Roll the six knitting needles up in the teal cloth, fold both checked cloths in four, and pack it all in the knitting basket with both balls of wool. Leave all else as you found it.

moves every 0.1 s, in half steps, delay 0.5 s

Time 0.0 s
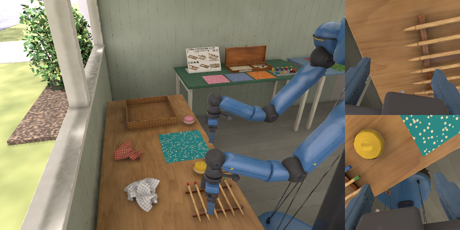C528 R551681523500600500520500598094e627647526 L535693419500600500520500598094e613652422

hold
B501498501
B503493504
B506485508
B510477511
B513470514
B516464518
B519459521
B522453524
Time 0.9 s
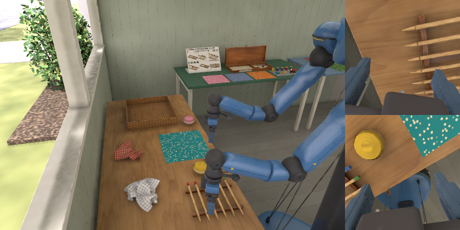C528 R550681523500600500519500598094e626647527 L535693419500600500519500598094e613652423

B523449526
L499500502 B525445528
B527442530
B528439532
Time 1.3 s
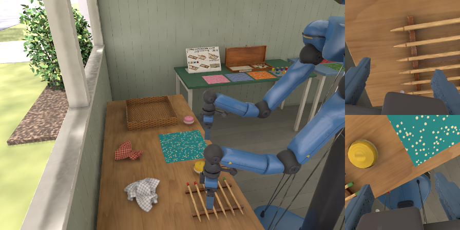C528 R544681532500600500514500599094e621647538 L534693427500600500514500599094e612652433

R499500502 B529438532
B529437532
B529438532
B528439531
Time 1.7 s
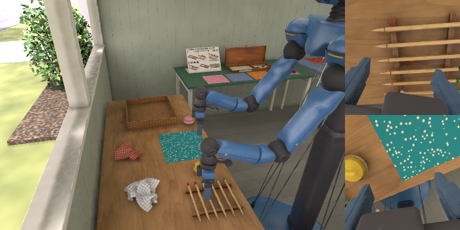C528 R533681545500600500506500600094e610647557 L532693439500600500506500600094e609652451

B527441530
B526444529
B524448527
B521452524
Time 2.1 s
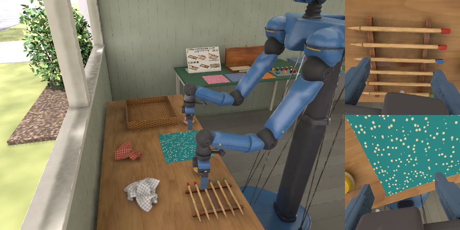C528 R519681559500600500496500600094e594647578 L528693454500600500496500600094e604652473

B519457522
B517463519
B514470516
B510476512
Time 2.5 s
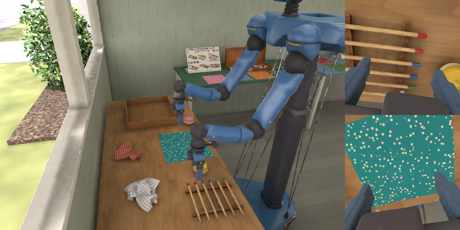C528 R505681571500600500487500599094e577647597 L524693467500600500487500599094e597652493

B507483508
B504491505
hold
hold
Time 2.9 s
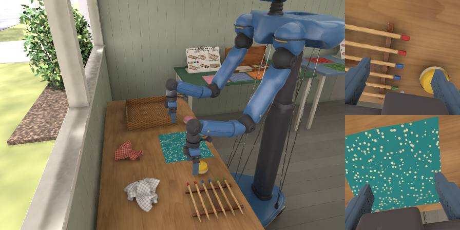C528 R494681578500600500481500598094e564647610 L520693476500600500481500598094e591652508

hold
hold
hold
hold
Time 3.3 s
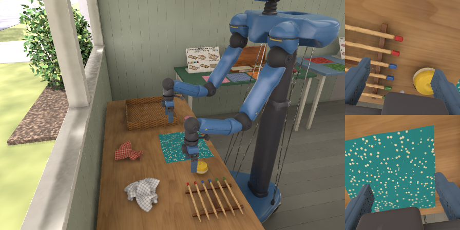C528 R490681580500600500478500598094e558647615 L518693479500600500478500598094e588652513

hold
hold
hold
R505502503500494500500 L503502495500506500500
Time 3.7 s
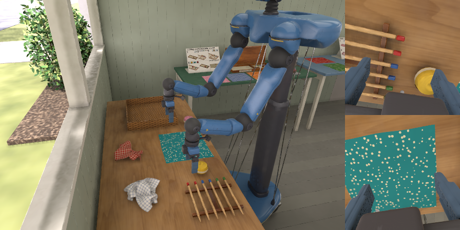C528 R491681580500600500478500598094e558647614 L519693478500600500478500598094e589652513

R509506508500490500497 L503502492500510500497
R511510512500486500500 L502504489500514500500
R512514515500482500495 L503504485500518500495
R515514517500480500500 L504506483500522500500
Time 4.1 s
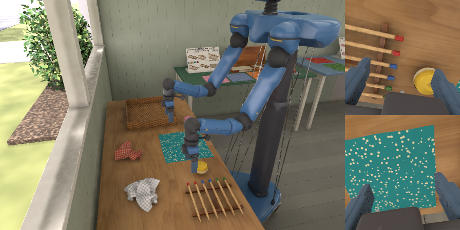C528 R491681580500600500478500598094e558647615 L518693479500600500478500598094e588652513

R517516518500476500500 L505506482500526500500
R520518520500474500500 L507508478500526500500
R522518521500472500496 L505508477500528500496
R521518523500472500500 L505508477500530500500
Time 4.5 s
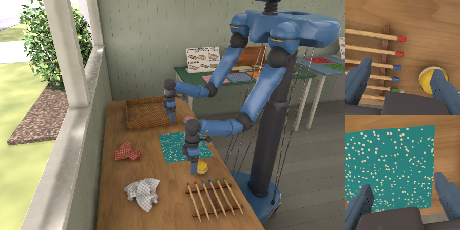C528 R493683582500600500470500595094e560648616 L519694476500600500487500599089e589651512

R521520523500470500500 L506508475499530502500
R524520522500470500500 L508510477499532502500
R524518522500470500497 L507510478500532500497
R523518524500470500500 L505508477500530500500
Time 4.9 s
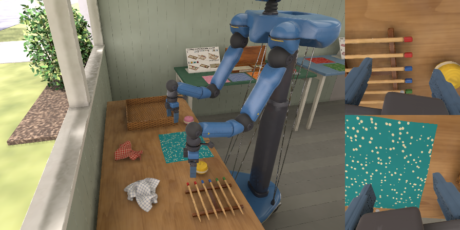C528 R497687586500600500452500588085e565651619 L520696472500600500507500600085e589651511

R523518524502470501500 L505508477500530500500
R522516521502472501500 L506510480500530500500
R522514521500474500495 L505510482500528500497
R522512521501474498500 L504510483500526500500
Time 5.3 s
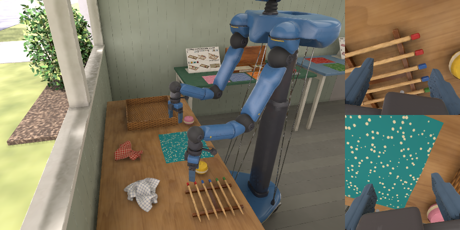C528 R501691591500600500433500574082e570655622 L521698467500600500531500595082e589650509

R522512521501472498500 L504508483500528500500
R525514523500470500500 L505510484500530500500
R525512523500470500495 L505512484499530502497
R526512526500470500500 L504514483499530502500
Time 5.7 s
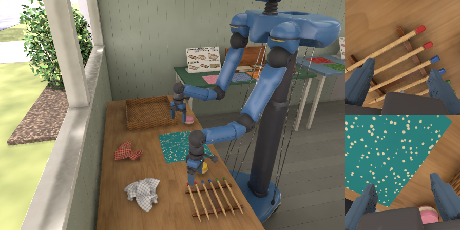C528 R506695596499600500418499557077e577658626 L523700462500600501552499585079e589650506

R526512526500470500500 L505512482500532500500
R527512525500470500500 L504512483498532499500
R527510525500470500495 L504512483498530499500
R527510525500470500500 L505514484500530500500
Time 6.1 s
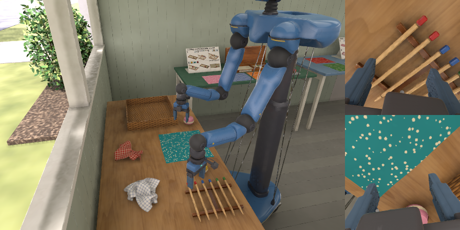C528 R511698601500600500407500538072e582660629 L523703458500600501570499572076e588649504

R525510523500470500500 L504512486499530502496
R524510522500474500500 L503512488500528500500
R522510521500476500496 L503510488500524500495
R518508516502478501500 L502508489500520500500
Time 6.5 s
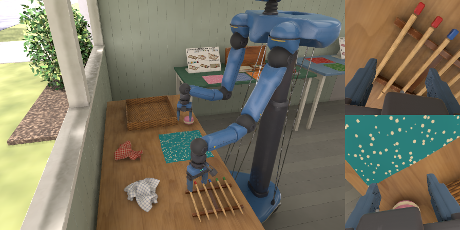C528 R517700607500600500401500515067e589662633 L524706454500600500585499552076e588648503

R515506514503482499497 L503508492500518500500
R511504512500486500500 L503506492500514500500
R511504509500490500500 L502504494499510502500
L500502496499506502500
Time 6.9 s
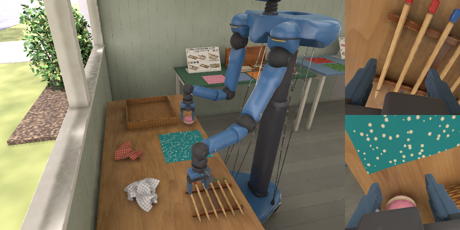C528 R523703612500600499400500493063e596663635 L525709451500600500595500532076e588647501

L501500498500502500500
L500498500
hold
L502500501500500500504
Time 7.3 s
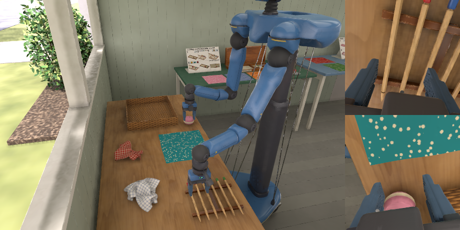C528 R526704615500600500402500480060e600663637 L526710449500600500598500520071e587646499

L503504502
L505510503500500500509
L505514503
L507518504500500500504
L509520504
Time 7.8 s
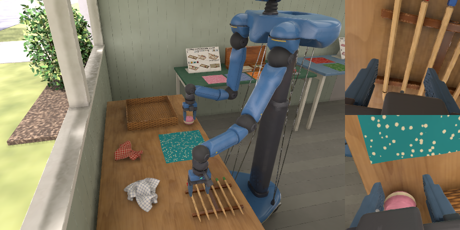C528 R526704615500600500402500479060e601663637 L526711449500600500598500518071e587646499

L509522504500500500505
L508520505
L508518505500500500505
L507514504
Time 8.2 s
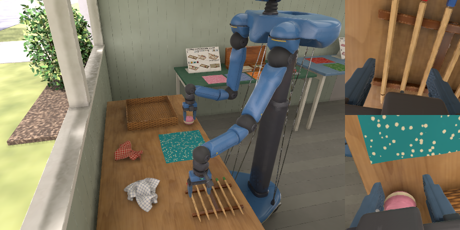C528 R526704615500600500402500479060e601663637 L526713449500600500598500518080e588647500

L503510502
L502506501
hold
hold
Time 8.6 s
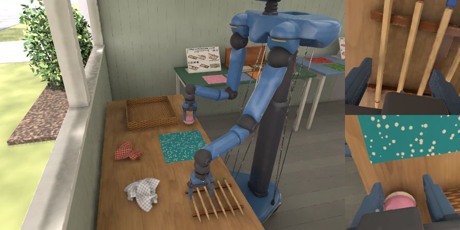C528 R526704615500600500402500479060e601663637 L528717450500600500598500518089e590648501

hold
L500502500
L500508500
L502512501
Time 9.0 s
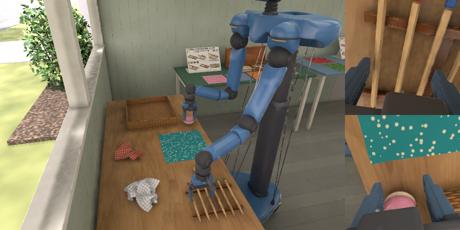C528 R526704615500600500402500479060e601663637 L529720451500600500598500518094e590648501

L502512501
L500510500
L500506500
L500504500
hold
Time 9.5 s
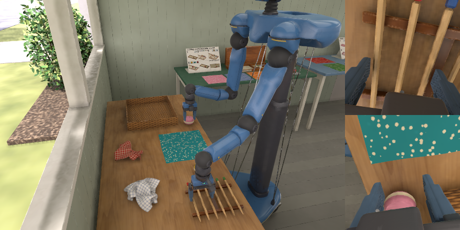C528 R526704615500600500402500479060e601663637 L529721451500600500598500518094e590648501

hold
L500498500500500500497
hold
hold
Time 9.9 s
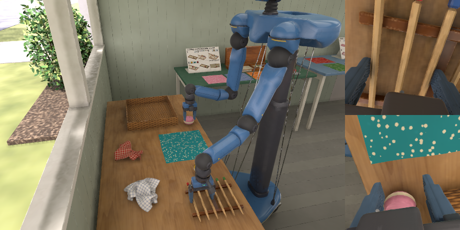C528 R526704615500600500402500479060e601663637 L529723451500600500598500518094e590648501

hold
L500500500500500500497
hold
hold
L501498498500500500497
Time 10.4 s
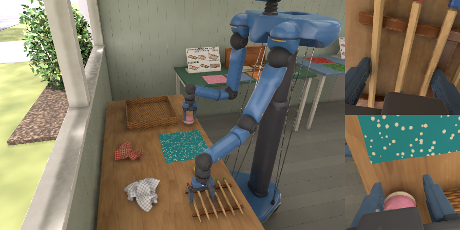C528 R526704615500600500402500479060e601663637 L529723451500600500598500518092e590648501

hold
L500500500500500500497
hold
L500500500500500500497
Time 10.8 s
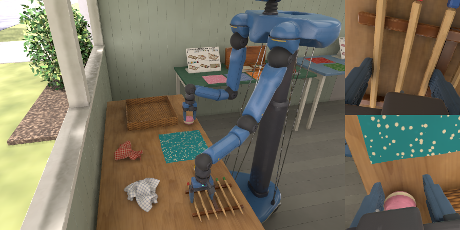C528 R526704615500600500402500479060e601663637 L529724451500600500598500518088e590648501

hold
L502498501500500500497
hold
L500500500500500500497
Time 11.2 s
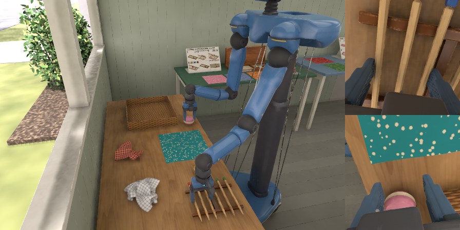C528 R526704615500600500402500479060e601663637 L529724451500600500598500518082e590648501

hold
L500500500500500500497
hold
L500498500500500500497
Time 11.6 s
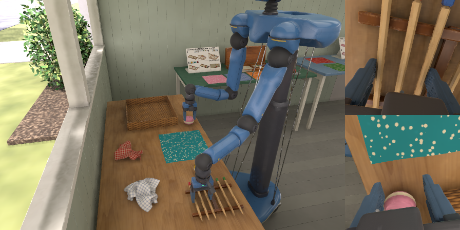C528 R526704615500600500402500479060e601663637 L530723451500600500598500518076e590648501

hold
L500500500500500500497
hold
L500500500500500500497
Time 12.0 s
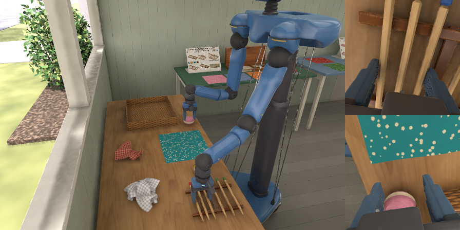C528 R526704615500600500402500479060e601663637 L530724451500600500598500518070e590648501

hold
L500498500500500500497
hold
L502500501499500502497
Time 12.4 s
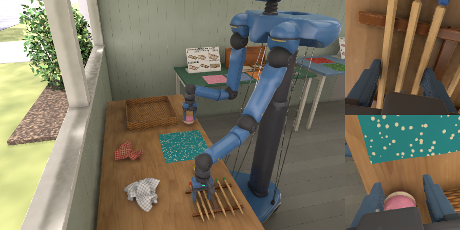C528 R526704615500600500402500479060e601663637 L530724451500600500598499518064e589648501

hold
L500500500500500500500
hold
L500500500500500500497
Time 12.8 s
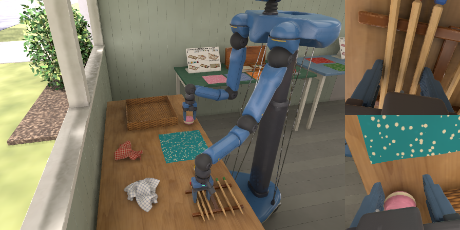C528 R526704615500600500402500479060e601663637 L529723451500600500598500518058e589648501

hold
L500498500500500500497
hold
L500498500500500500497
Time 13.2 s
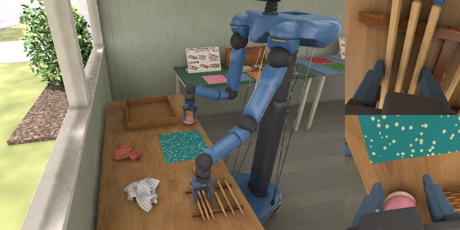C528 R526704615500600500402500479060e601663637 L529723451500600500598500518055e590648501

hold
L502500501500500500497
hold
L500500500500500500497
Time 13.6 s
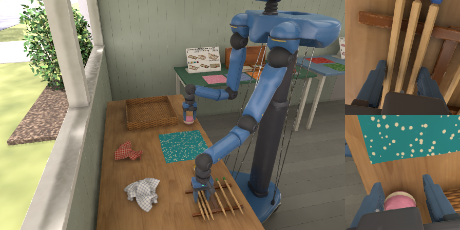C528 R526704615500600500402500479060e601663637 L529723451500600500598500518049e590648501

hold
L500500500500500500497
hold
L500500500500500500497
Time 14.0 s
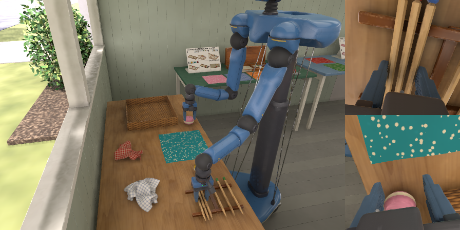C528 R526704615500600500402500479060e601663637 L530723451500600500598500518043e590648501

hold
L500498500500500500497
hold
L500498500500500500497
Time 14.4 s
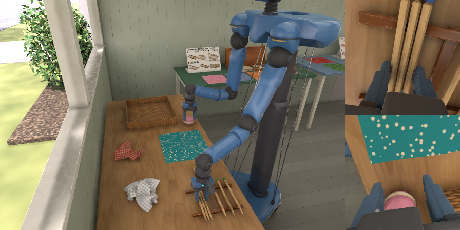C528 R526704615500600500402500479060e601663637 L530724451500600500598500518037e590648501

hold
hold
L500500500500500500497
hold
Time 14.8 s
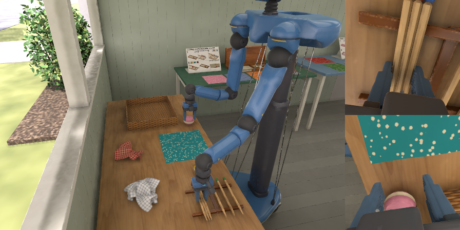C528 R526704615500600500402500479060e601663637 L529723451500600500598500518031e590648501

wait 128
L501494503
L500476507
L500454514
L499444523
L499442531
L501454536
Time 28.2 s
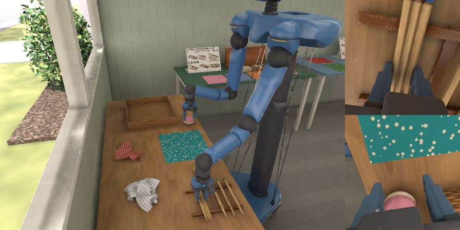C528 R526704615500600500402500479060e601663637 L529724451500600500598500518031e590648501

L501468543
L502474552
L501474560
L503478569
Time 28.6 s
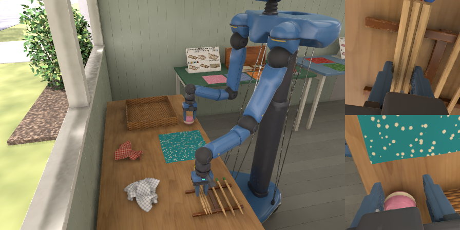C528 R526704615500600500402500479060e601663637 L529715454500600500598500518031e592650504

L503480573
L503484576
L503486576
L502490575
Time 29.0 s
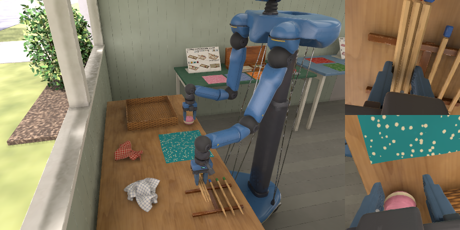C528 R526704615500600500402500479060e601663637 L529706464500600500598500518031e595653509

L502494575
L501498572
L499500571
L498500573
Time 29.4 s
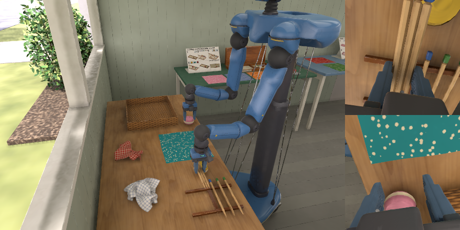C528 R526704615500600500402500479060e601663637 L530702480500600500598500518031e599657517

L500500574
L500502574
L499502575
L499502575
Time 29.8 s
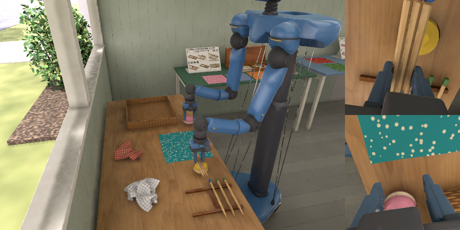C528 R526704615500600500402500479060e601663637 L530701496500600500598500518031e603659524

L499502575
L497502574502498501500
L497502572
L498504570
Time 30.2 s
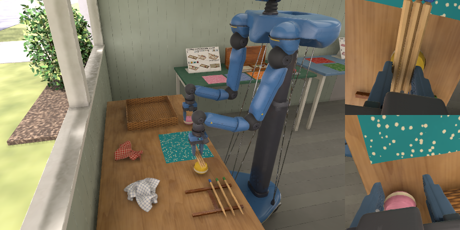C528 R526704615500600500402500479060e601663637 L530701513500600500598500518031e606660528

L496504569
L497504564
L496506562
L496510562
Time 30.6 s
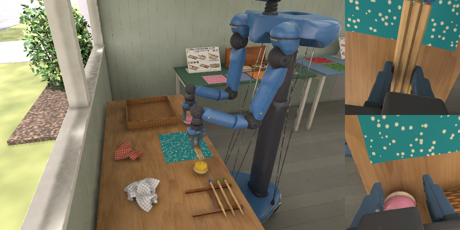C528 R526704615500600500402500479060e601663637 L529701530500600500598500519031e607661532

L496516562
L495524563
L493530562500498500500
L495534556
